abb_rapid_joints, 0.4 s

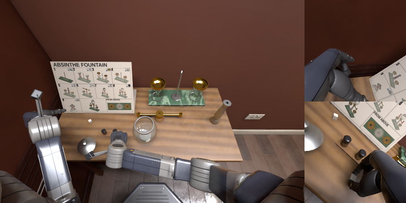R joints -30 24 -52 70 -16 -69 75, 349 179 16, -1 7 -100, 98 20 0, 3, tips 15 35 124, 16 61 125, 6 44 66, -9 40 58, -21 40 53. L joints -25 -5 49 120 -23 -68 90, 421 443 221, 70 9 -70, 12 -99 0, 72, tips 15 12 123, 17 -103 125, 5 -46 85, -10 -40 66, -22 -39 59. Torso joints 703. Base. Head 0 54. Camera 106 2 735, 59 0 -81, 0 -100 0
T_ROB_R: MoveAbsJ [-29.8,24.0,-51.6,70.4,-15.8,-69.3,74.7], vmax, fine, tool0;
T_ROB_R: g_MoveTo 2.7;
T_ROB_R: Set_thumb [15.1,34.6,124.1];
T_ROB_R: Set_index [15.5,60.6,125.4];
T_ROB_R: Set_middle [6.5,44.0,65.6];
T_ROB_R: Set_ring [-9.4,40.1,58.3];
T_ROB_R: Set_little [-21.1,40.1,53.0];
T_ROB_L: MoveAbsJ [-24.6,-5.3,48.9,120.0,-23.4,-67.6,89.9], vmax, fine, tool0;
T_ROB_L: g_MoveTo 71.5;
T_ROB_L: Set_thumb [15.0,12.2,123.0];
T_ROB_L: Set_index [16.7,-103.2,124.7];
T_ROB_L: Set_middle [5.0,-45.6,84.6];
T_ROB_L: Set_ring [-9.8,-40.2,66.0];
T_ROB_L: Set_little [-21.6,-39.3,59.1];
Set_torso [702.9];
Set_base [0.0,0.0,0.0];
Set_head [0.1,53.9];

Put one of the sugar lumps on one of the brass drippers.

T_ROB_R: MoveAbsJ [-29.7,23.9,-51.6,70.7,-15.8,-69.6,74.6], vmax, fine, tool0;
T_ROB_R: g_MoveTo 0.0;
T_ROB_R: Set_thumb [16.1,45.5,120.4];
T_ROB_R: Set_index [17.1,49.8,122.2];
T_ROB_R: Set_middle [6.5,45.1,62.8];
T_ROB_R: Set_ring [-10.4,41.1,57.1];
T_ROB_R: Set_little [-21.1,41.1,51.5];
T_ROB_L: g_MoveTo 67.4;
T_ROB_L: Set_thumb [15.0,8.2,124.0];
T_ROB_L: Set_index [15.2,-100.0,125.4];
T_ROB_L: Set_middle [6.3,-43.2,74.0];
T_ROB_L: Set_ring [-9.8,-40.2,65.9];
T_ROB_L: Set_little [-21.4,-39.3,59.1];
Set_base [0.0,-0.1,0.0];
Set_head [0.3,53.9];
